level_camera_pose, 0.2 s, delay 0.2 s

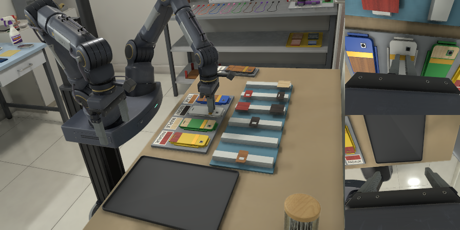R -232 485 804, 0 100 0, -38 0 -92, 110. L 65 679 1195, 0 100 0, -38 0 -93, 13. Base. Camera 712, -7 50 86, 99 14 0
R442621451500600500462500408110 L516670549500600500462500407013 B500500500

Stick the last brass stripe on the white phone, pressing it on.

hold
